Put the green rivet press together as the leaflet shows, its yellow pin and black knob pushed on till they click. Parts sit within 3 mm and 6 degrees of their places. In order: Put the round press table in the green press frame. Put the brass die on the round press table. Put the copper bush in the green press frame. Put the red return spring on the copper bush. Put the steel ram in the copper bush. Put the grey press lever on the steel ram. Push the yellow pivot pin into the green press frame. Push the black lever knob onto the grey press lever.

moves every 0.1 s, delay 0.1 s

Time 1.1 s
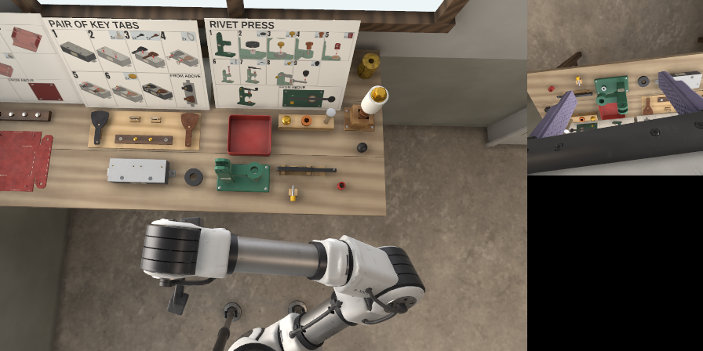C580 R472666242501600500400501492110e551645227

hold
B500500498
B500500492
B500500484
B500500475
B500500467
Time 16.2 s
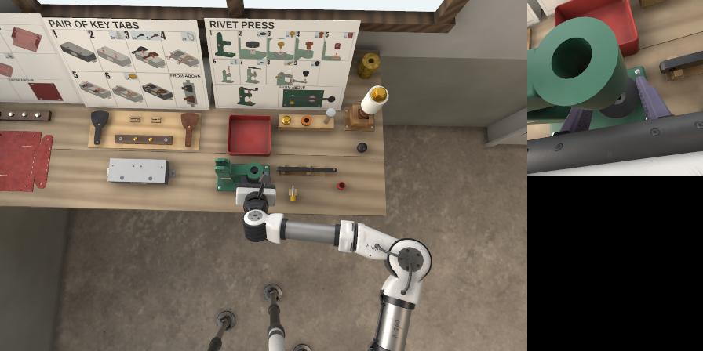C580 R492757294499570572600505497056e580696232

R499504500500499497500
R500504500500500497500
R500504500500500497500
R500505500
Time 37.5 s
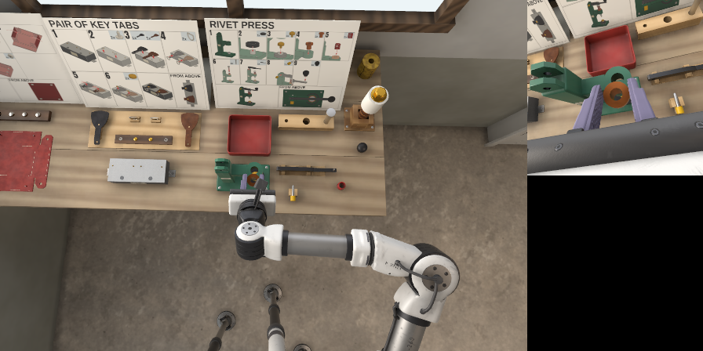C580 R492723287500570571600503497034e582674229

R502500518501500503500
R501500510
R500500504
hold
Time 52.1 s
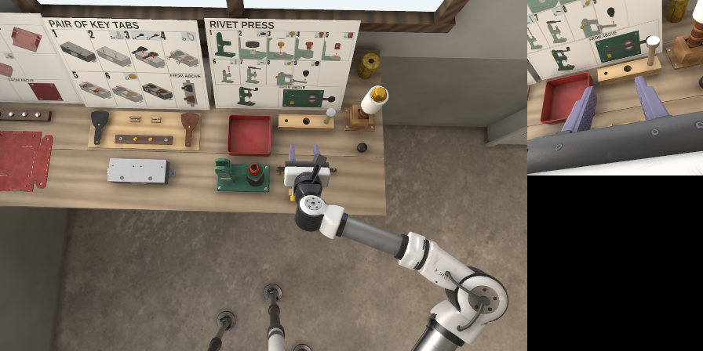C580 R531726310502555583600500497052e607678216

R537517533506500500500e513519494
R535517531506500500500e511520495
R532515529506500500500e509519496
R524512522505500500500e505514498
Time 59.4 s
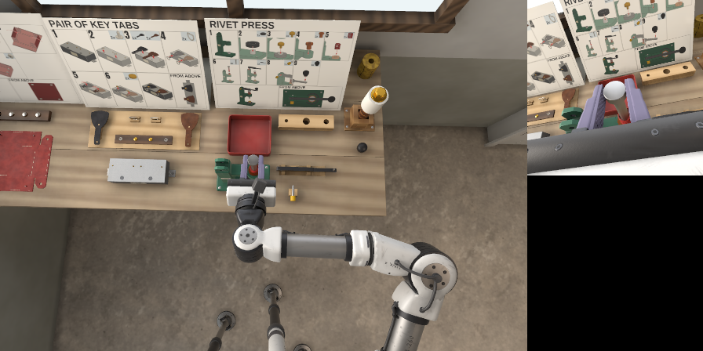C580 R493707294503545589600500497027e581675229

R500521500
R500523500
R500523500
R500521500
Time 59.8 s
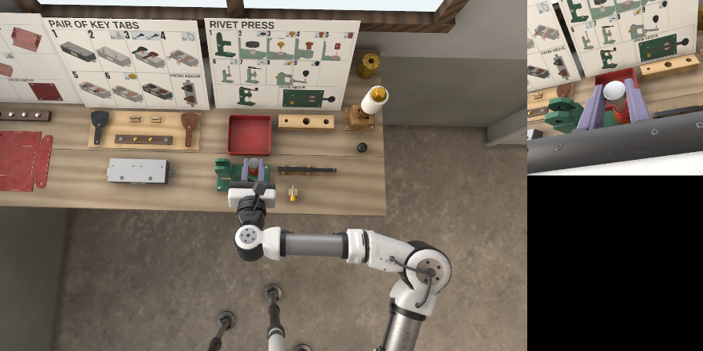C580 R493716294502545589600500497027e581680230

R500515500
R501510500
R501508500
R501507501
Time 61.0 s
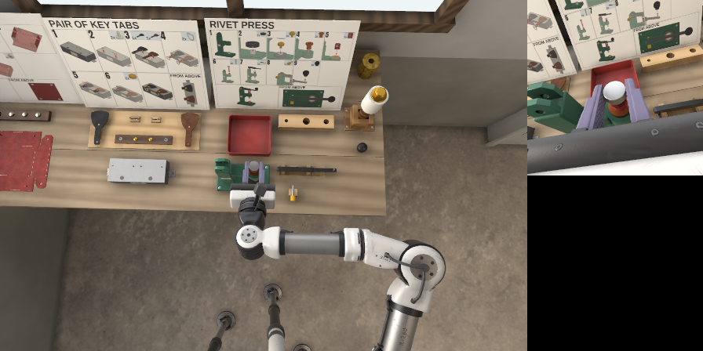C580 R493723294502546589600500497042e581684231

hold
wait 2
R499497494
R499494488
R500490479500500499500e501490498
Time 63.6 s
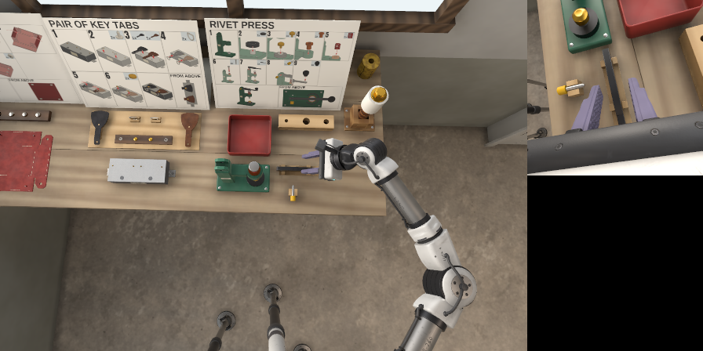C580 R530752299438579503504499600036e608708217

hold
hold
hold
R497504499
R494509497
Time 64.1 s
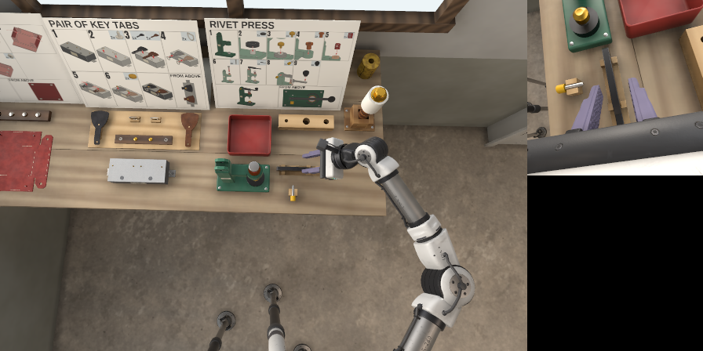C580 R530752299438578502503500600036e608708217

R489515496
R486519497
R484519498
R486518499
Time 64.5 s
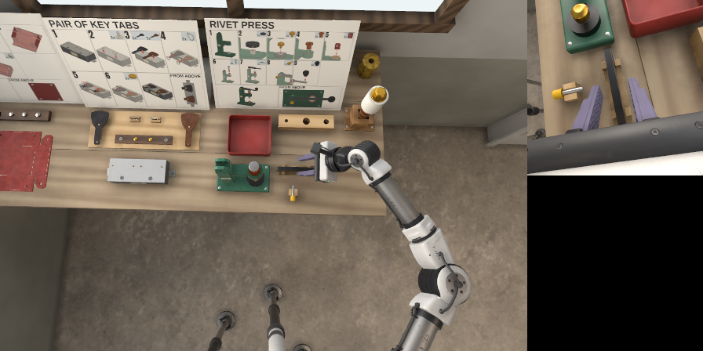C580 R525759297438579502503500600036e606712218

R489513500
R493509500
hold
hold
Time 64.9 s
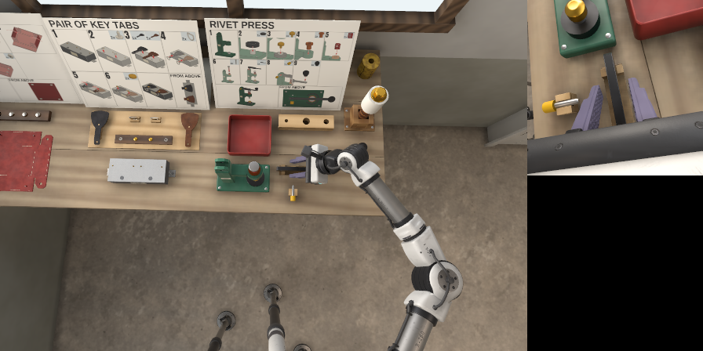C580 R520764297438579502503500600036e605714219

R500500500501500499464
hold
R500500500500500500500
hold
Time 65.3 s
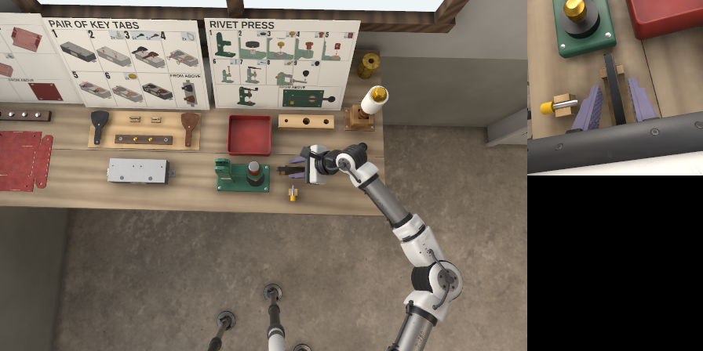C580 R520764297439579503503499600029e605713219

hold
hold
hold
hold
R500494500
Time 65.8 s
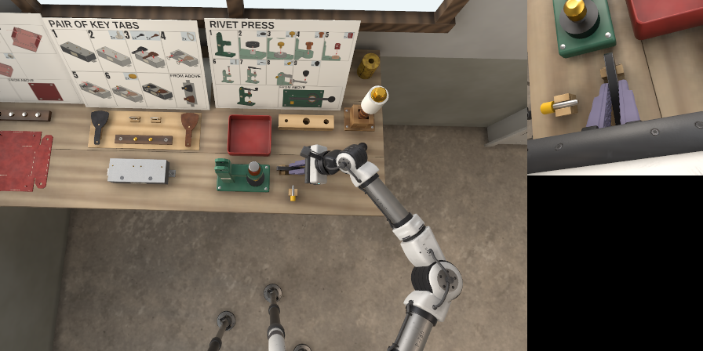C580 R520764297439579503503499600011e605713219

R500487500
R499477501
R498467502
R495458503500499500500
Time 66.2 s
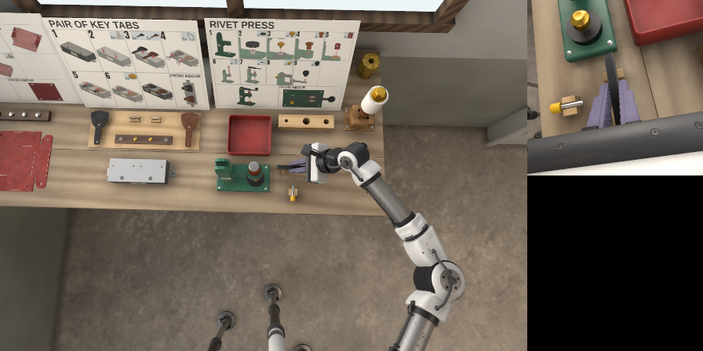C580 R520755298438579503503499600011e605709219

R492452504
R490448505
R489446505
R487446503
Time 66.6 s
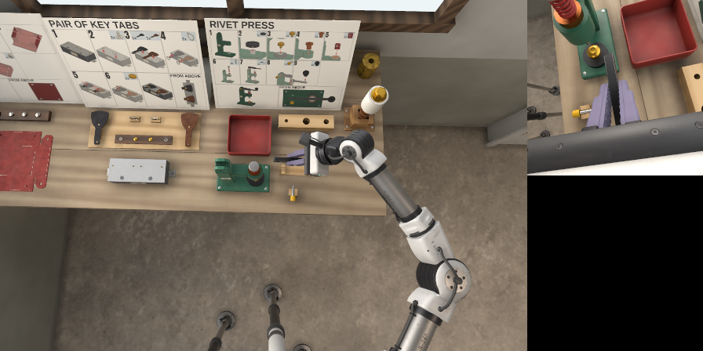C580 R516734300439579502503499600011e601698223

R484448501
R478451497
R472457493
R463468487
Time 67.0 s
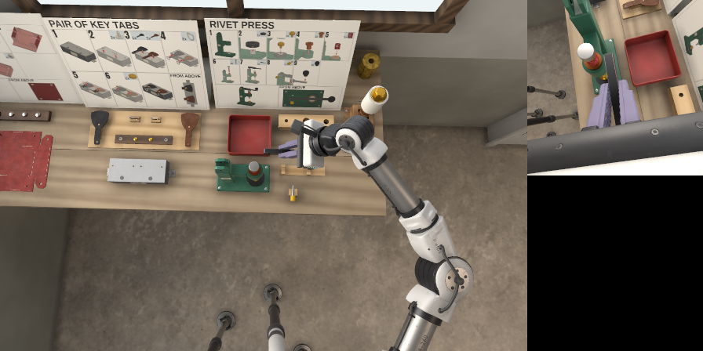C580 R507713299439579503503499600011e595686226

R456480484
R453491484500499500500
R456498486
R465501489
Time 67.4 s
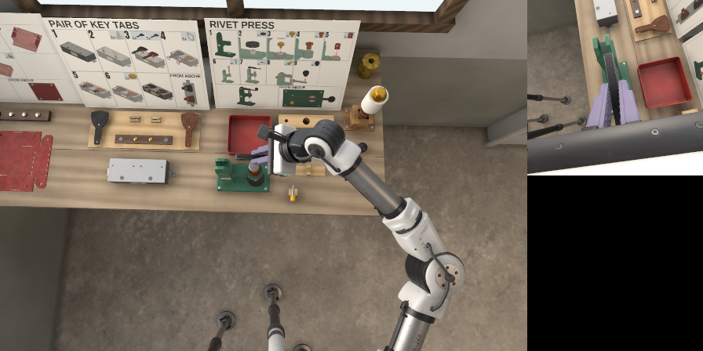C580 R488708292439579502502499600011e587682229

R476501493
R488501496
hold
hold
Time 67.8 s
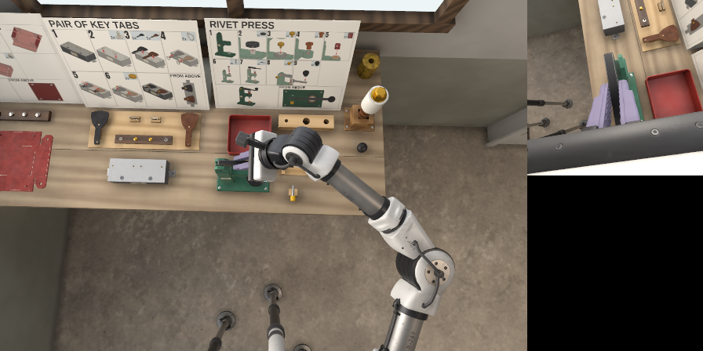C580 R482709290439579502502499600011e584682230

R500499500
hold
hold
R500500500499500500500
R499501500498500500500
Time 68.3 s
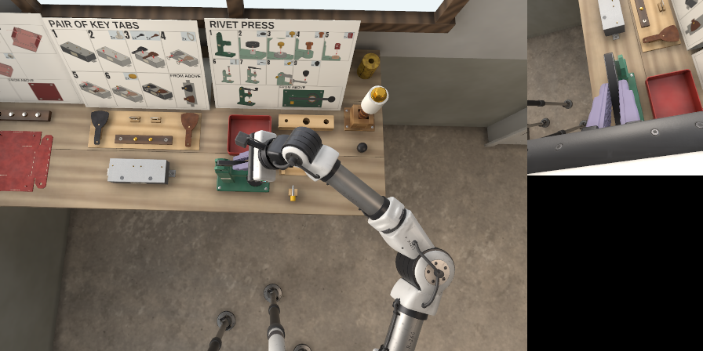C580 R482709290439579502502499600011e583682230

R498503500497500501500
R497504501496501501500
R497504501496501500500
R497504500496500500500
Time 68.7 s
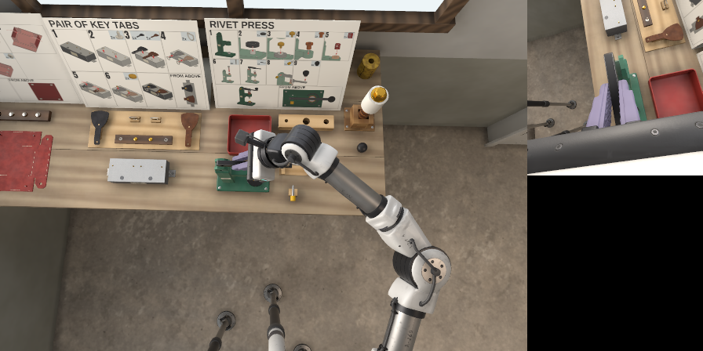C580 R481710290438578499503504600011e581683231

R497504501496500500500
R498503502496500500500
R499503502
R499503501499500500500
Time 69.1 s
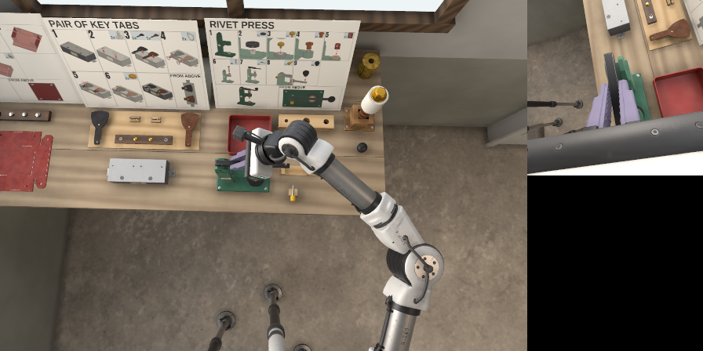C580 R480712291438578494503510600011e579684232

R500502501
R500501502
R501500502
R500500502
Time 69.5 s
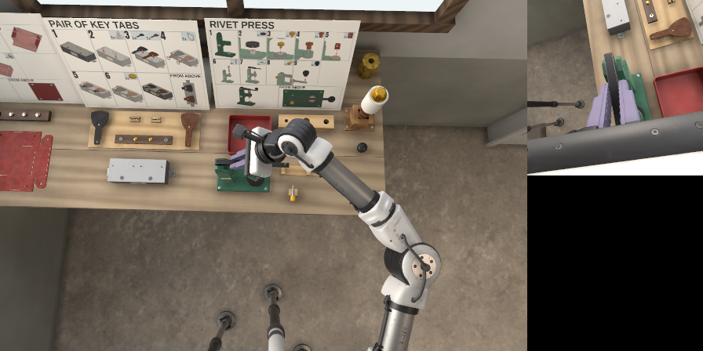C580 R479713292438578494503510599011e578685232

R500500502502500500500
R500502501504501500500
R501503500505501500500
R501504500505501500500
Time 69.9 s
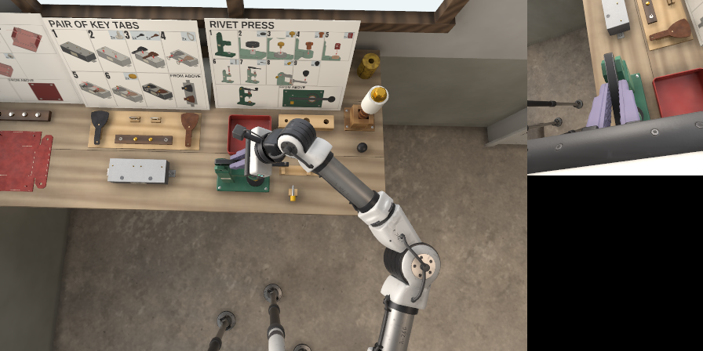C580 R479714292438578496503507600011e580685232

R501504500504501499500
R501504500503500499500
R500505500
R500506500
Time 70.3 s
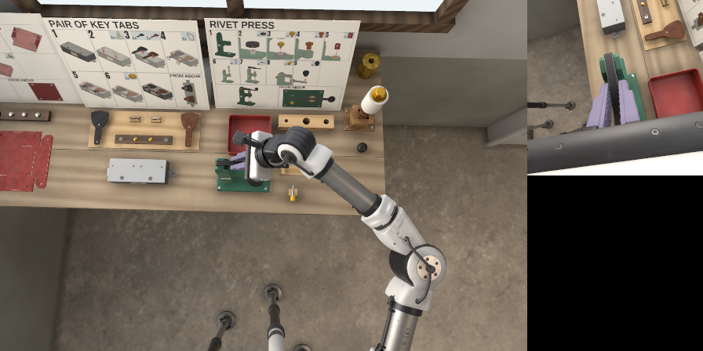C580 R480716291438579500502502600011e582686231

R500505500
R500504500
R500504500
R500504500
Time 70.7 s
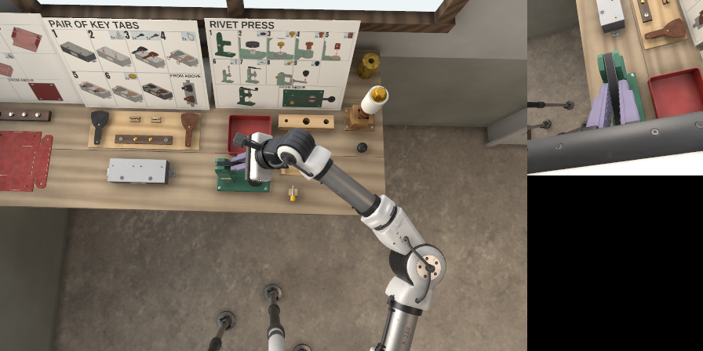C580 R479718291438579500503502600011e582687231

R501503500
R501503500
hold
hold
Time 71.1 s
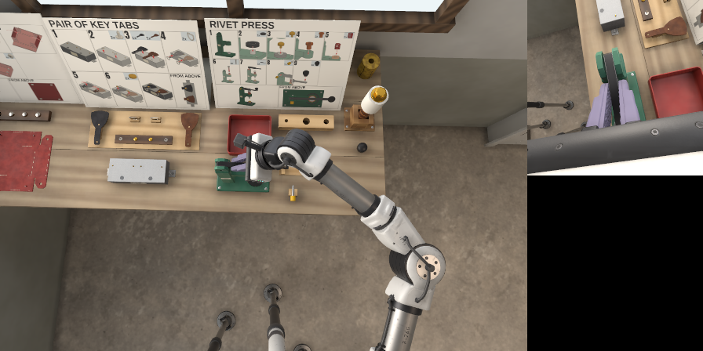C580 R480719291438579500503501600012e582687231

R500501500500500501514
hold
hold
hold
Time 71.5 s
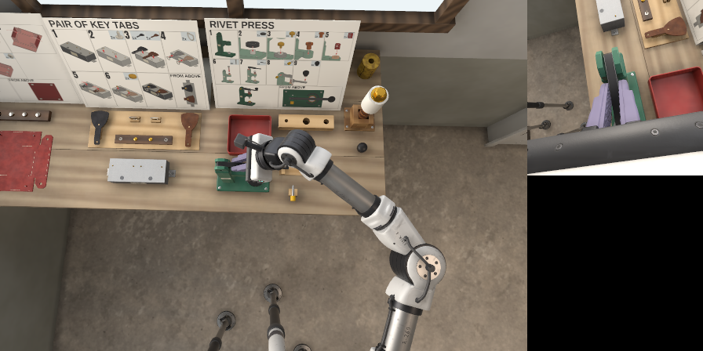C580 R480719291438578501503501600011e582688231

hold
hold
hold
hold
R503495500
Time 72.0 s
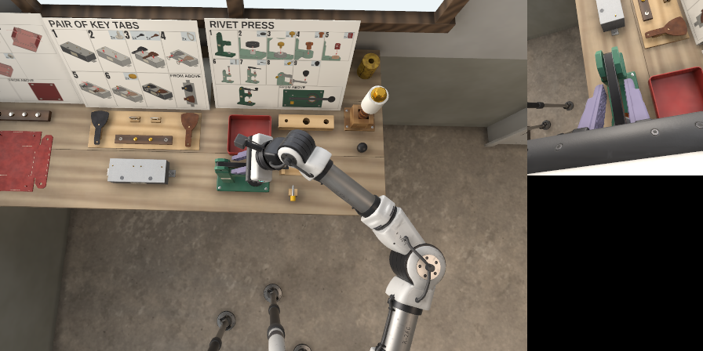C580 R480720291438578500503501600025e582688231

R507490500
R514482500500501499500
R520476498500502499514
R522475495499506498500
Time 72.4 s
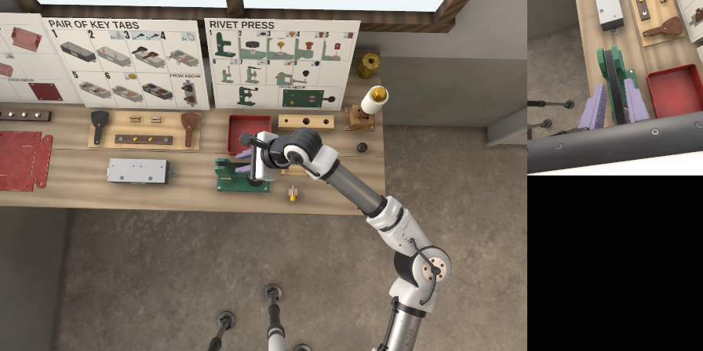C580 R485713291438579502504501600025e586684229

R522482491498511495500
R523492485498517493500
R526504479498522492500
R528516475498528493500
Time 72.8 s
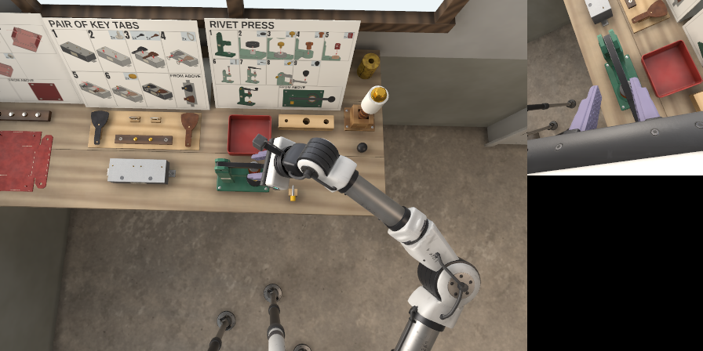C580 R495709285448584514528502596039e596674222

R529525473499531493500e529473471
R528534475500533494500e525490478
R525540479502535496500e520503486
R523546483504536499500e514513494
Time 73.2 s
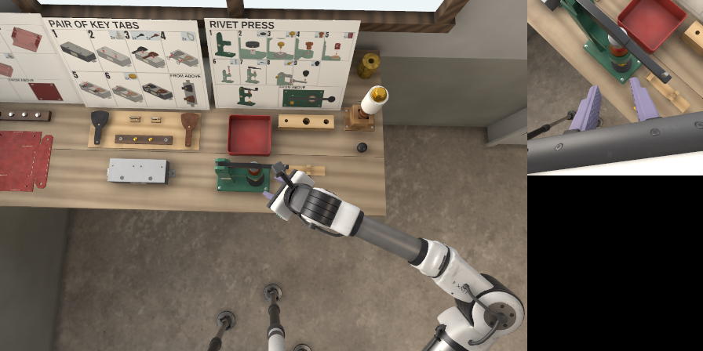C580 R507722275467587537570496572039e607668213

R523548485506537501500e507513499
R522548486509536503500e502512503
R521547487511534504500e497518509
R518542489511529505500e495526512
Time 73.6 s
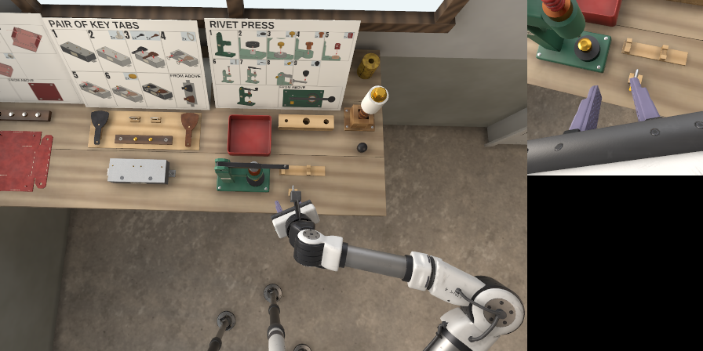C580 R517742269489580559596493527039e609675214

R515535491510524506500e491522512
R511525493509518505500e491515510
R507516495506512504500e494512507
R504509497503506502500
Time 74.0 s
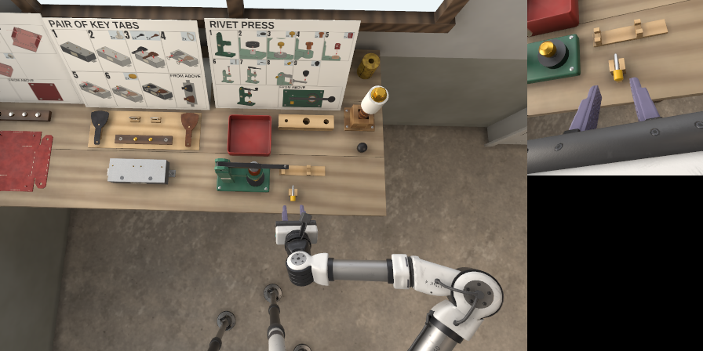C580 R521753266501571571600500499039e607683218

R502504499
hold
R500500501500501500500
hold
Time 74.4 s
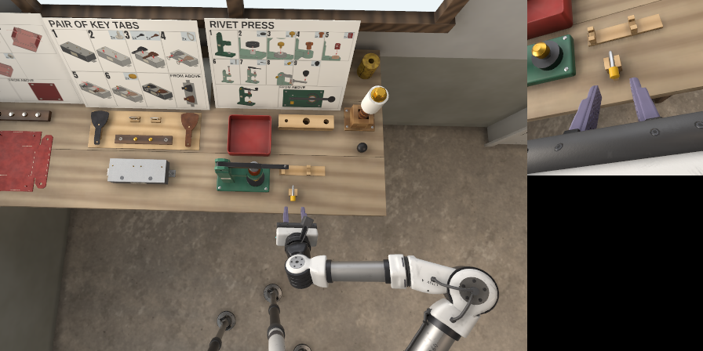C580 R522754266502570571600500497039e607684218

hold
R500503502
R500507506
R500512511
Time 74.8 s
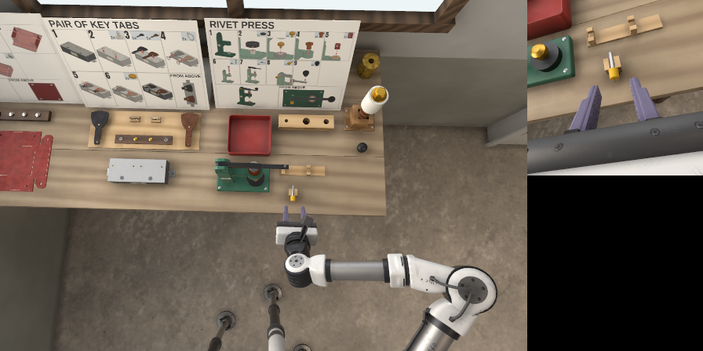C580 R522756267502570571600500496039e606685218

R500515514
R500515515
R500513513
R500510510
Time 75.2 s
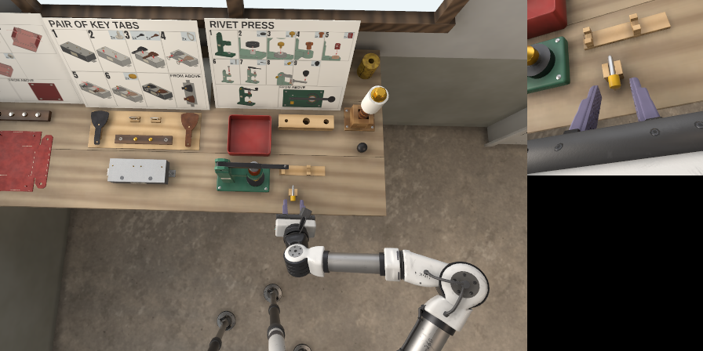C580 R522762273503570571600500496039e605689220

R500507507
hold
R500501501
R500500500500501500460
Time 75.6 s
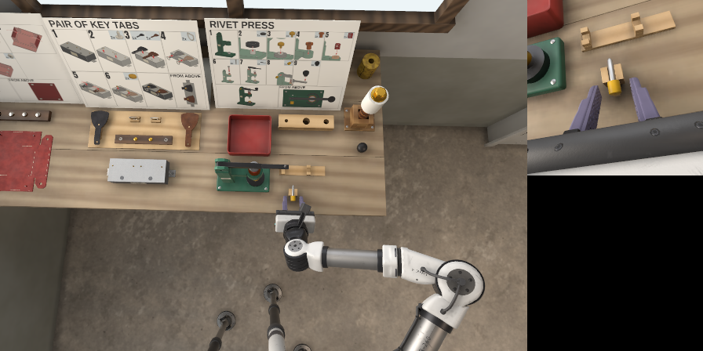C580 R522764275502570571600500497039e605691220

hold
R500500500500500500500
hold
hold
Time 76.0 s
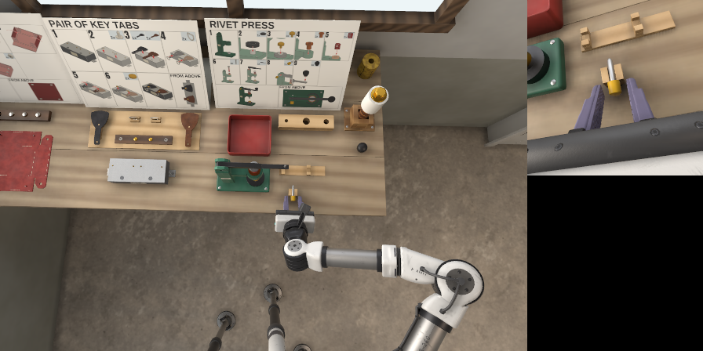C580 R522764275503570571600500496017e604691220

hold
hold
hold
R500494500e498494500
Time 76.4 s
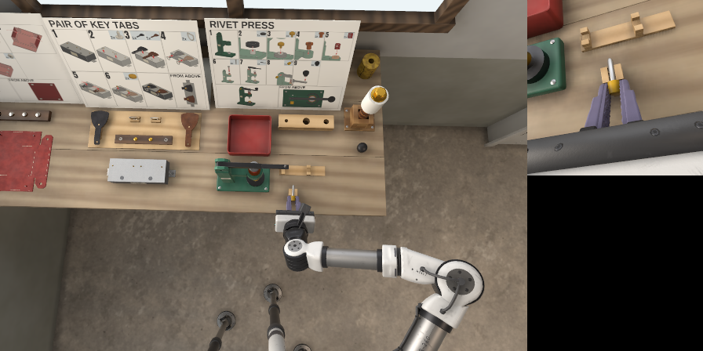C580 R522764275503570571600500496014e604691220

R499487500e500489499
R495479499e498486500
R489473497e494484502
R476470495e482485509
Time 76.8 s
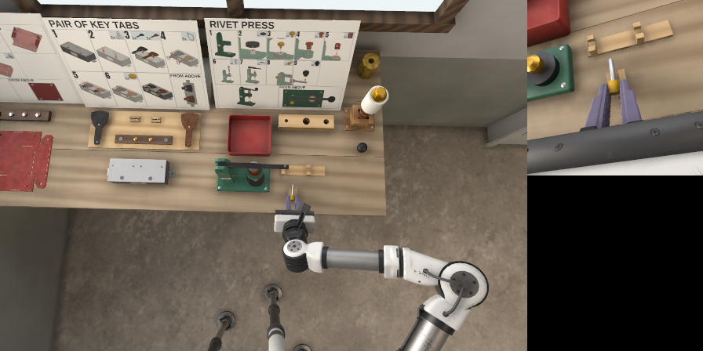C580 R520756274503570571600500496014e603685221

R464470492e472487515
R458469491
R457469492500499500500
R456469494
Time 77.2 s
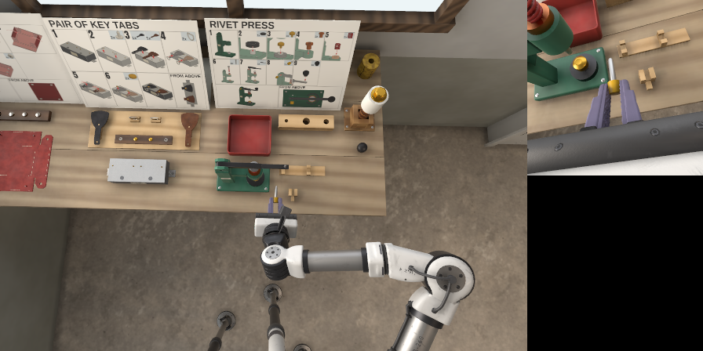C580 R503742271503570571600500496014e590680227

R456469496
R455469501501500500500
R456469507
R459469511501499500500
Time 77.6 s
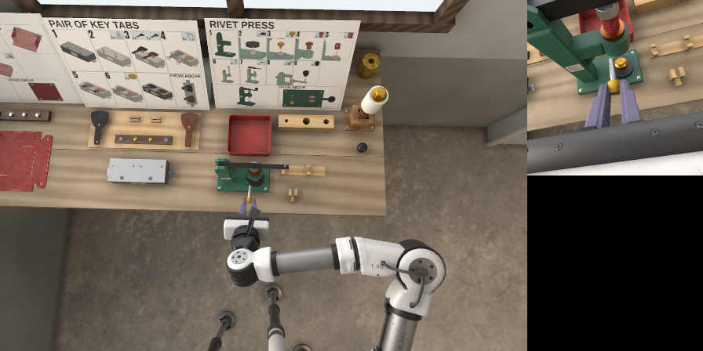C580 R484729271503570572600500496014e572675232

R464472513
R472478511
R481485508
R491492505
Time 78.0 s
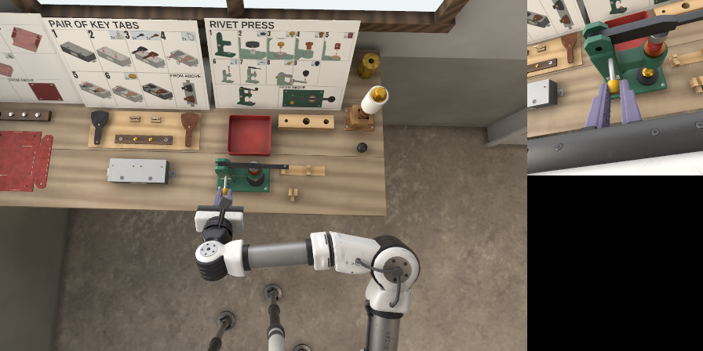C580 R472720275503570572600499497014e561672232

R497497502
hold
hold
R500501501
R499501503
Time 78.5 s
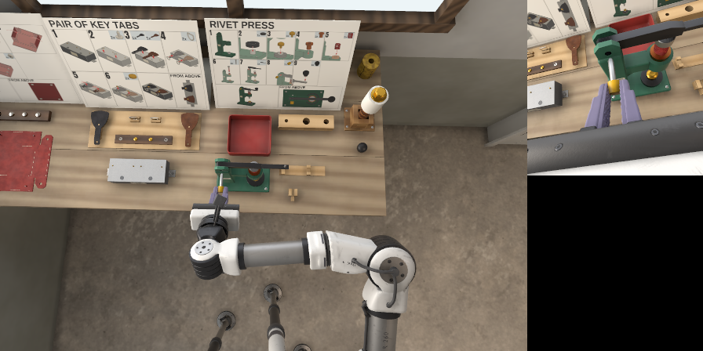C580 R471719276502569572600500497014e560672232

R499500504499499500500
R500500505
R500500505500500500500
R500500506
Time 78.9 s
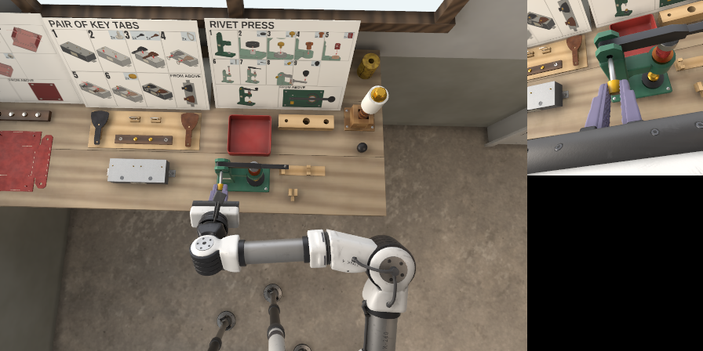C580 R471719278502570571600500498014e560672233

R500500506
R501500506
R500500506
R500500506
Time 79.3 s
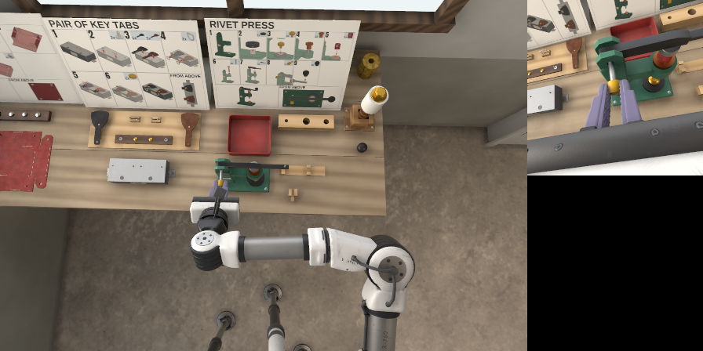C580 R471719281502570572600499498014e560673233

R500500505
R500500506
R500500507
R501500508
